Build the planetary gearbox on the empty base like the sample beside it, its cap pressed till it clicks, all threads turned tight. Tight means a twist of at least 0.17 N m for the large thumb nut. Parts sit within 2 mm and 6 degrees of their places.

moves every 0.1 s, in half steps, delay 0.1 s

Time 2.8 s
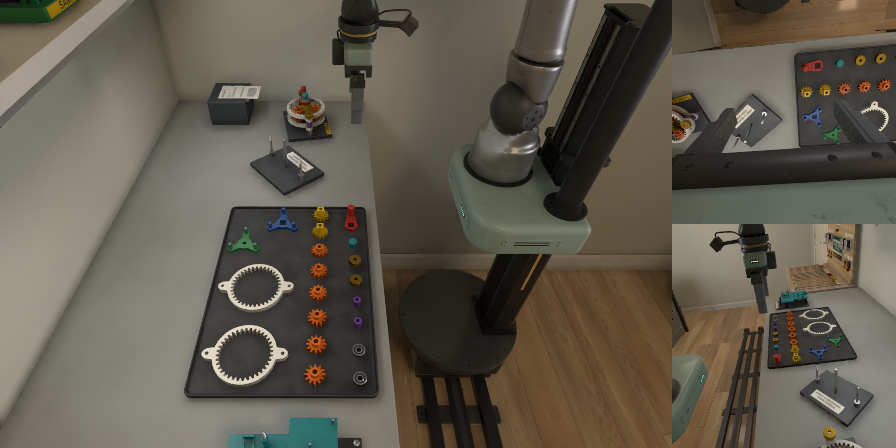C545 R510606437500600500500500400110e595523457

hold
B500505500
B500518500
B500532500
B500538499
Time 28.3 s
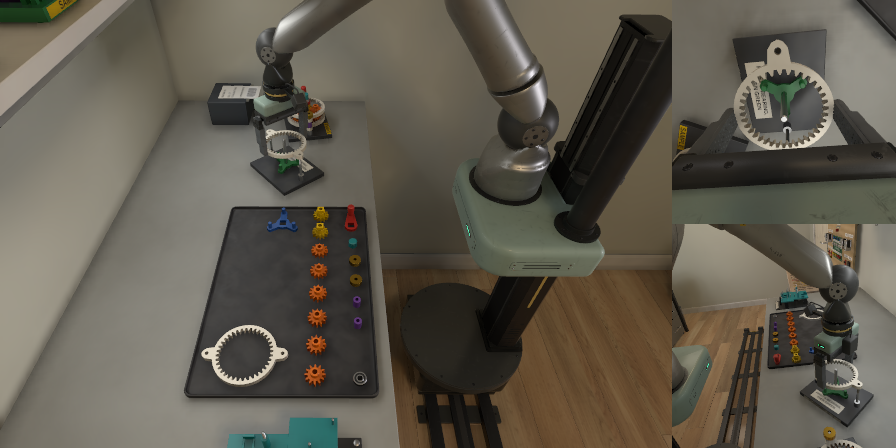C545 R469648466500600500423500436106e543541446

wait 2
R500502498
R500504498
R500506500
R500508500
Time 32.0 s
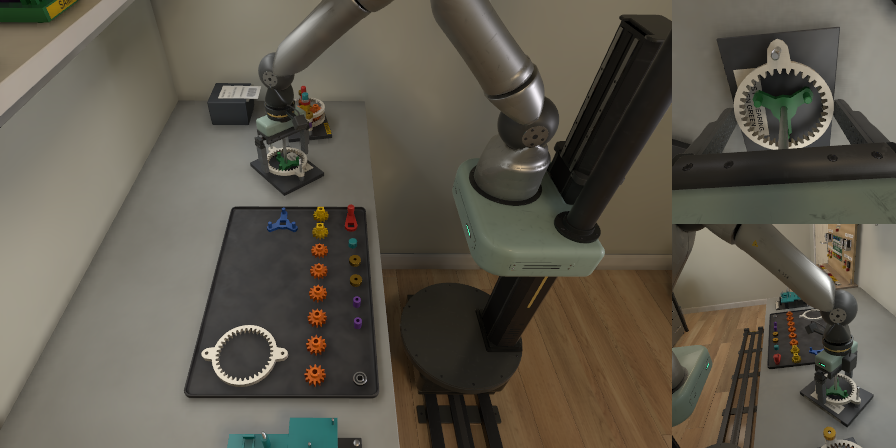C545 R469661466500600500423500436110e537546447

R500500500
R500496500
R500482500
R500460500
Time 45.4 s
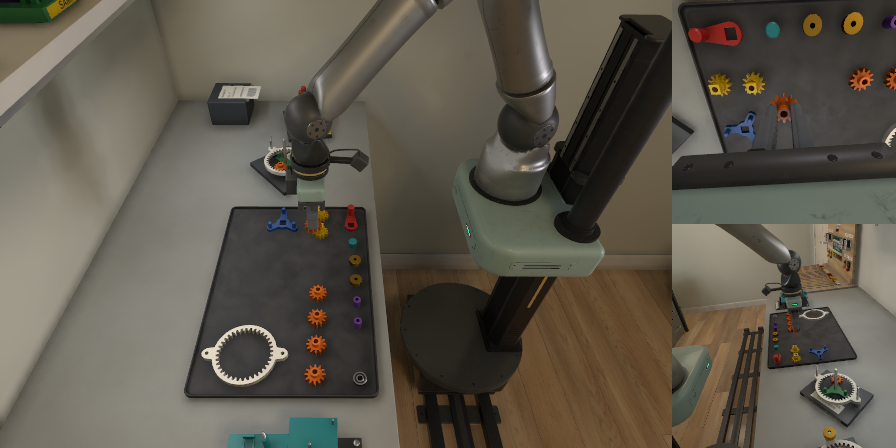C545 R488647404500600499504499400014e557534430

R480476599
R482474601502504500500
R480474599
R480478599500504500500
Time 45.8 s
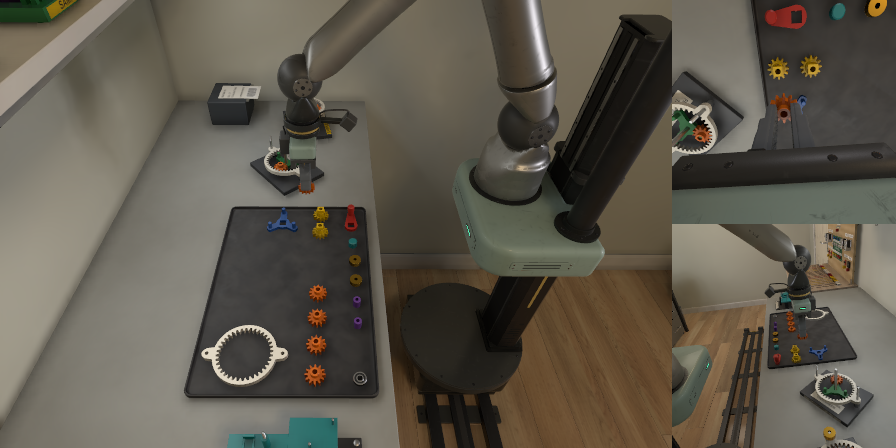C545 R484641427500600500501500400014e559532438

R480482601500504500500
R482486601500504500500
R480490601
R480494599502504500500
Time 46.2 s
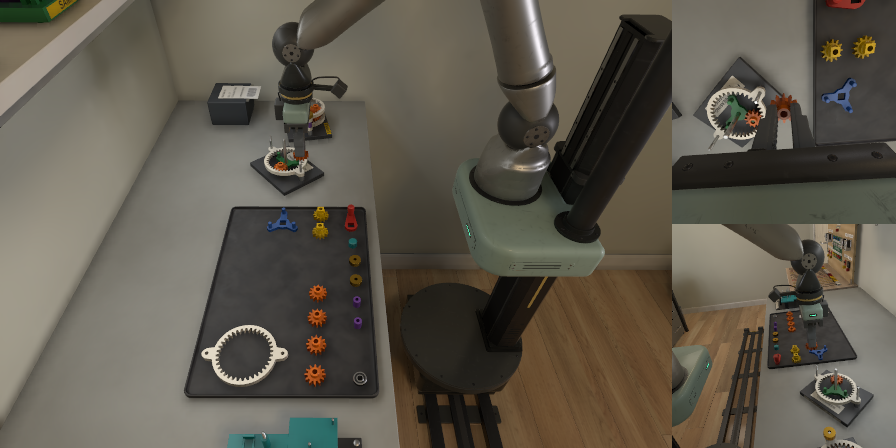C545 R480637449500600499498499400014e557533445

R483500591
R488522564500502500500
R493546536
R496558514
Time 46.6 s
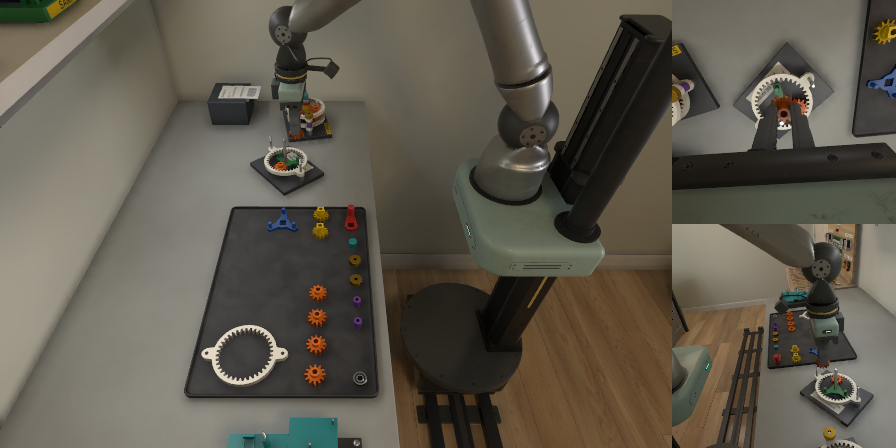C545 R477640466500600499496499400014e552536450

R500564504
R500556500
R500538500
R500518500
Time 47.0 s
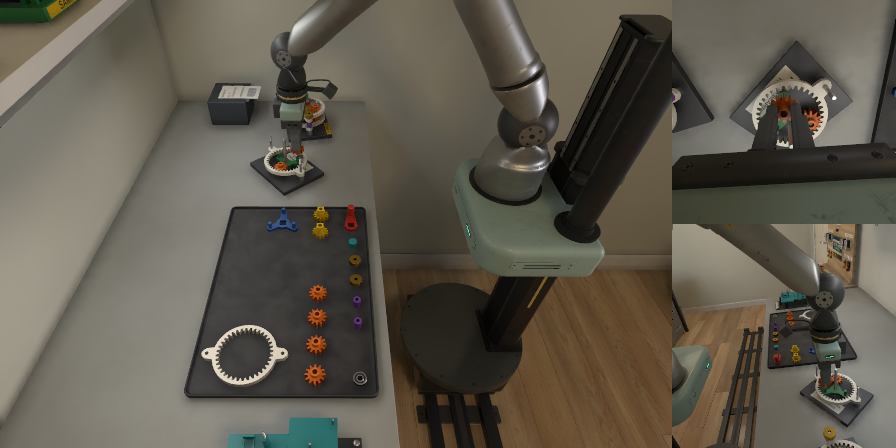C545 R477653468500600500496500400014e546540452

hold
hold
hold
R502502500500502500500
R502504500500504500500
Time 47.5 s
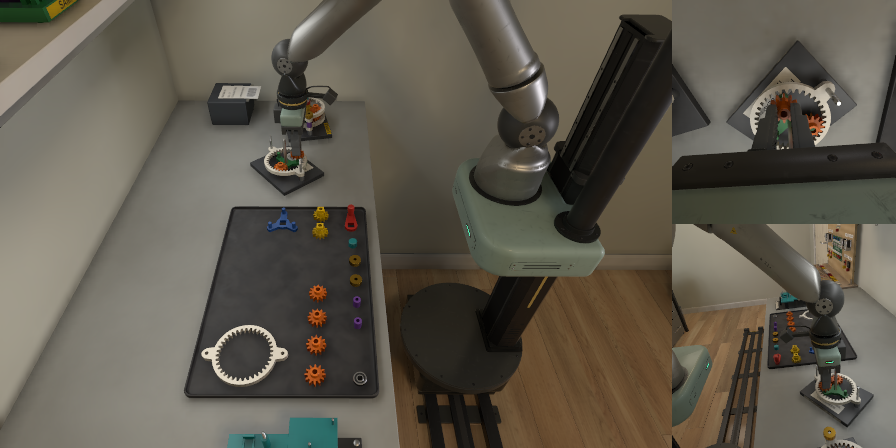C545 R477654468500600500495500400014e546540452

R500504500500504500500
R500506500
R500508500
R500510500
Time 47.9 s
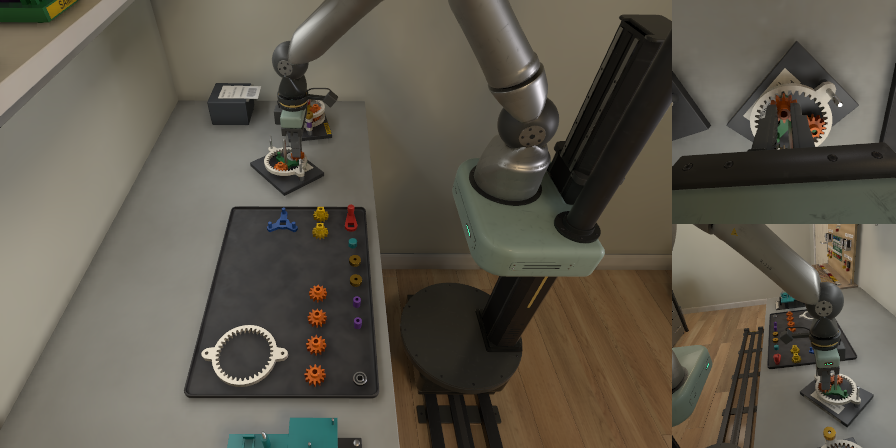C545 R477656468500600500494500400014e545540452

R500510500
R500508500
R500508500
R500508500
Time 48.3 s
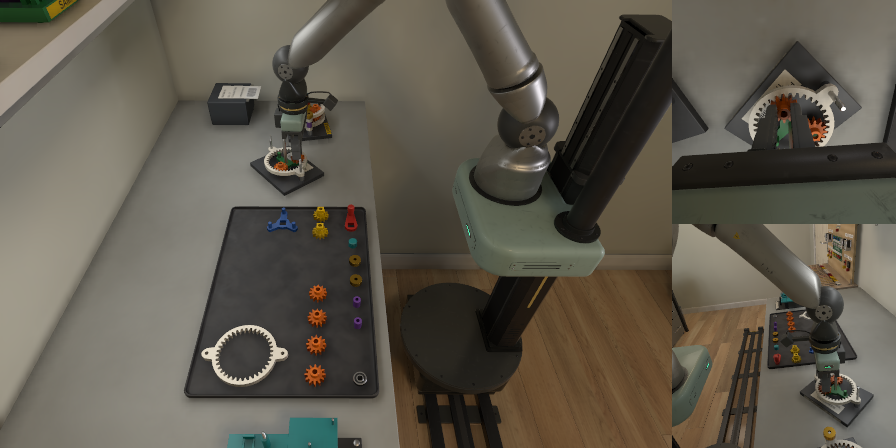C545 R477658468500600500494500400014e544541452

R500506500
R500504500
hold
hold
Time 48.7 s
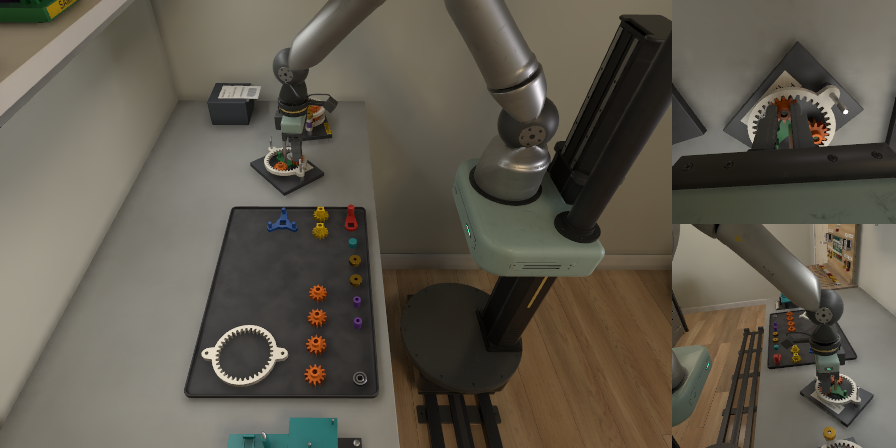C545 R477659468500600500494500400014e544542452

hold
R500500500500502500510
R500500500500502500508
hold
hold
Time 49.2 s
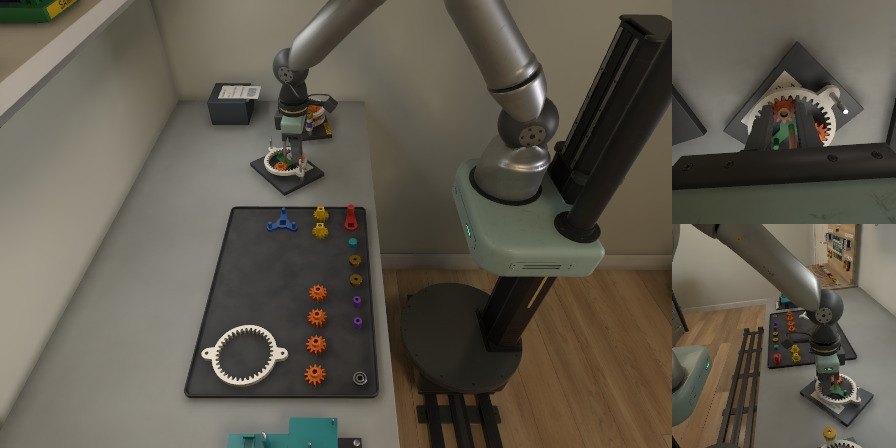C545 R477659468500600500493500400022e544542452

R500490500
R500472500
R500448500
R500422500
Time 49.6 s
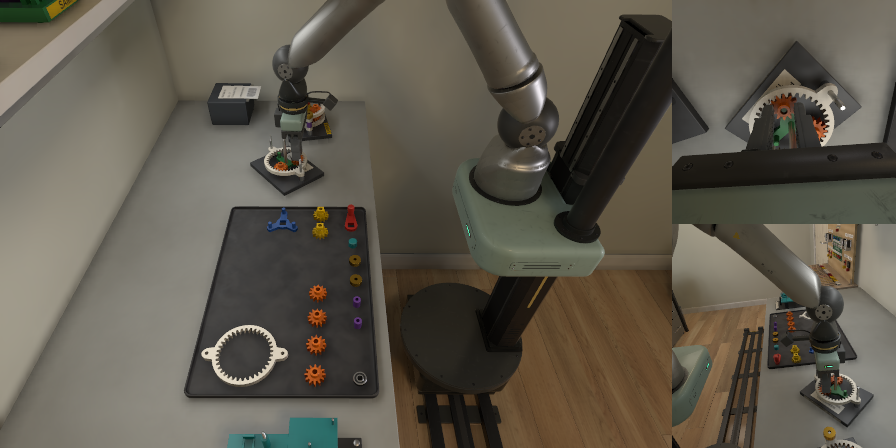C545 R477654468500600500493500400022e547539451

R502422490500500500503
R505444470
R508472442
R513490416
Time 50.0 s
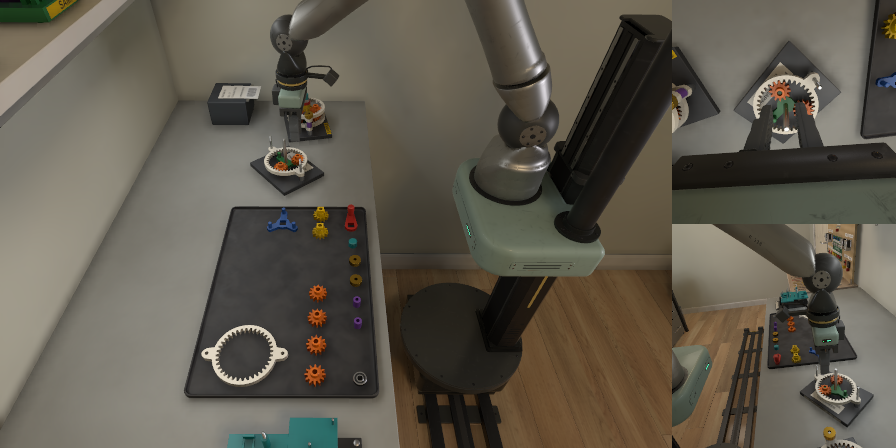C545 R477640463500600500493500400025e554534448

R516502400
R518510395
R518514397
R518516397
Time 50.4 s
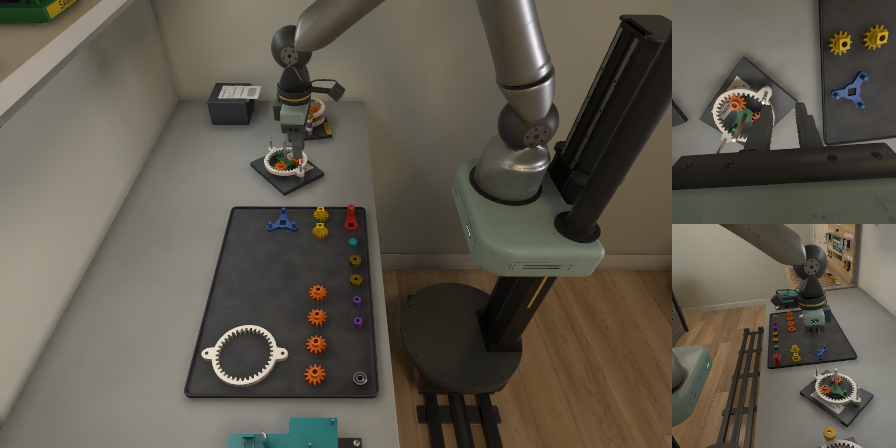C545 R481641441500600500493500400025e557533440

R516518398
R516522398
R516524398
R518524399
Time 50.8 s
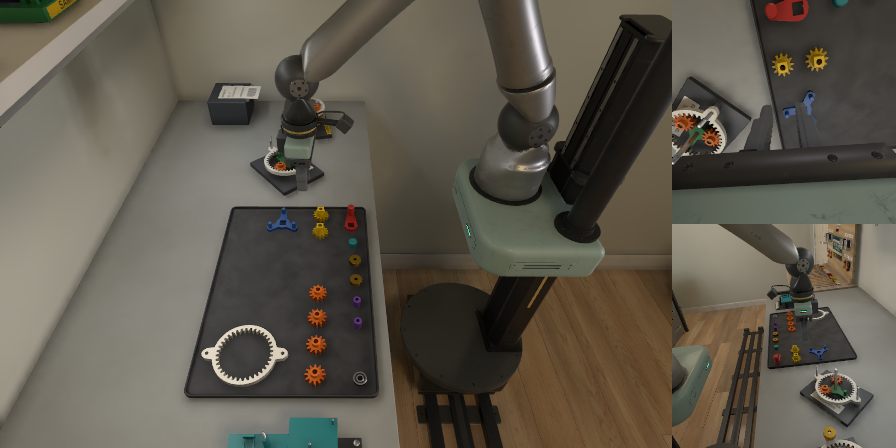C545 R484645418500600500493500400025e556534432

R518522397
R516522396
R516524398
R516522400
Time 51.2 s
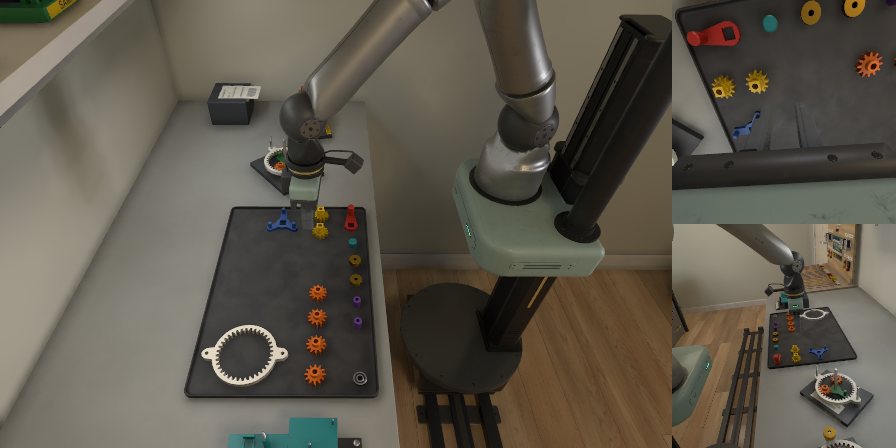C545 R488651395500600500493500400025e553537423

R518524401
R517528403
R513530422
R506532456
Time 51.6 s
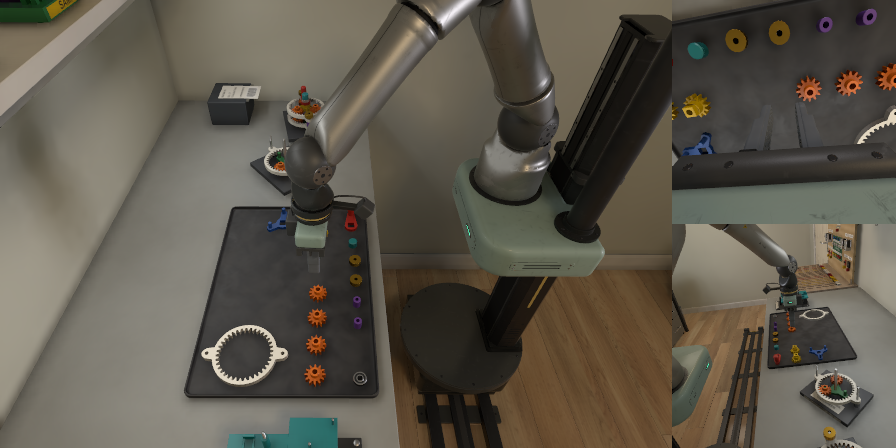C545 R492656373500600500493500400025e550543412

R503526482
R500512494
hold
hold
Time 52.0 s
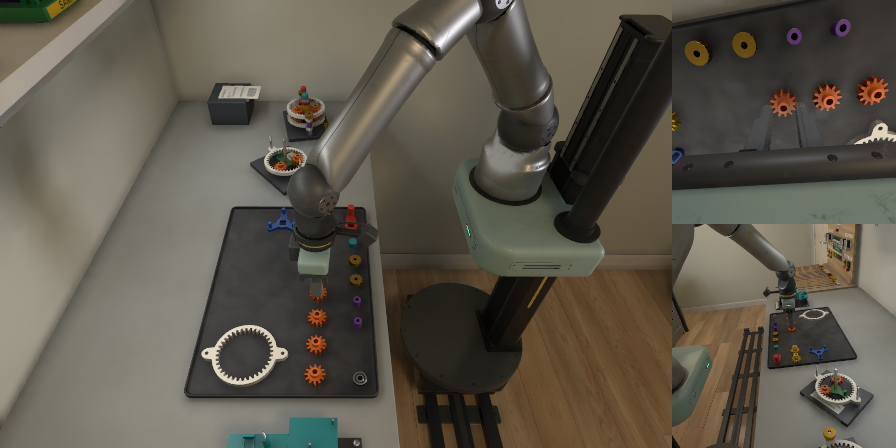C545 R492661369500600500493500400025e549545410

hold
R500508502500498500497
R500516502
R500518500500500500500
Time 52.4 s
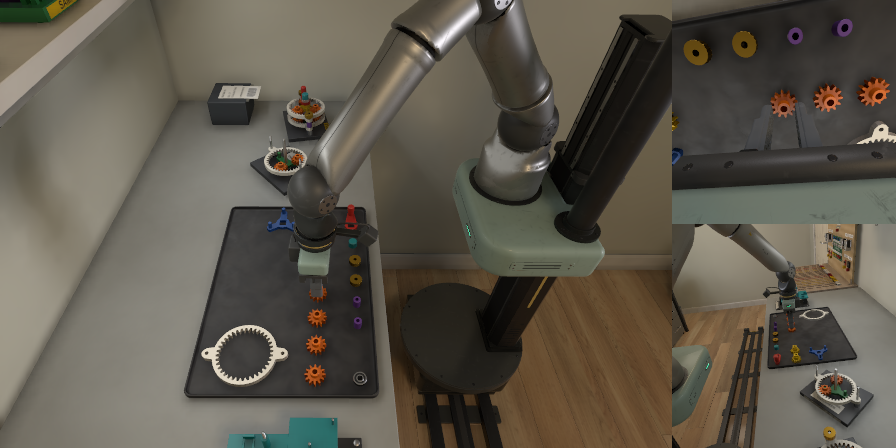C545 R492662369500600500494500400022e548545410

R500516500
R500510500
hold
hold
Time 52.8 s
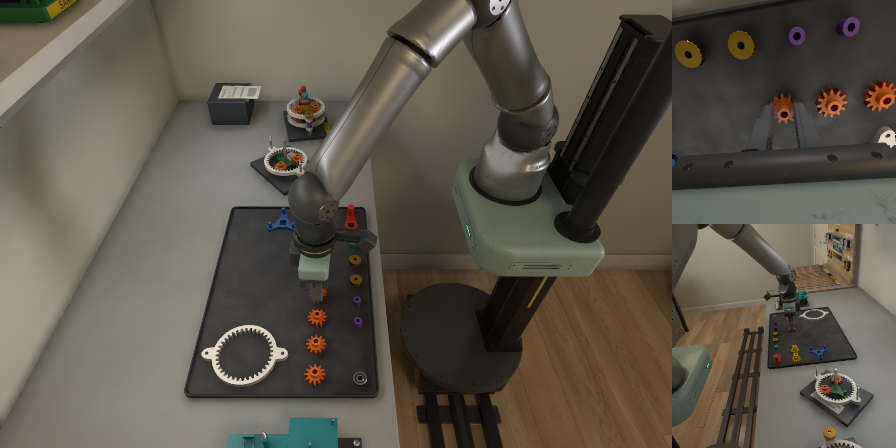C545 R492665369500600500493500400022e547546409

R500500500500500500485
hold
hold
hold
R500490500
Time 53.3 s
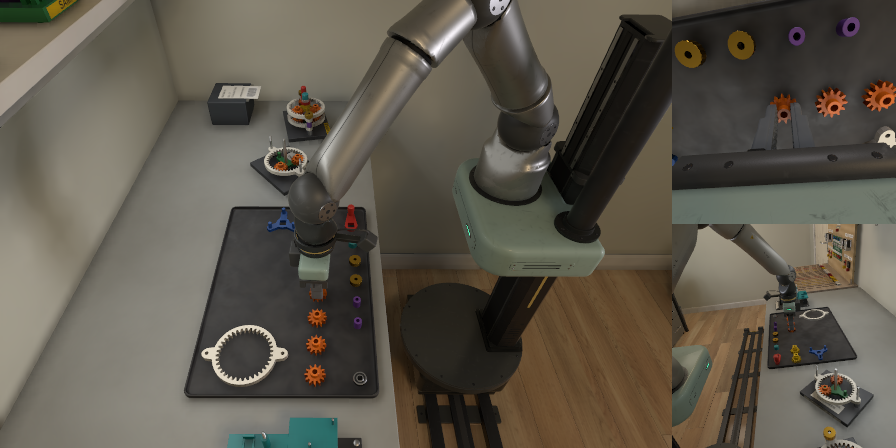C545 R492665369500600500493500400014e547546409

R500474500
R498458510
R493446526500502500500
R486446550
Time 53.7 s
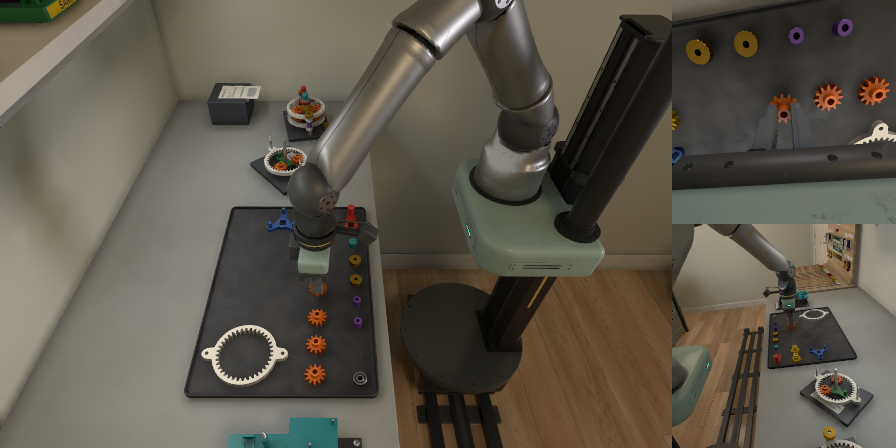C545 R492658371500600500493500400014e551542412

R477462575500502500500
R473476591500504500500
R475480597
R475478597500504500500
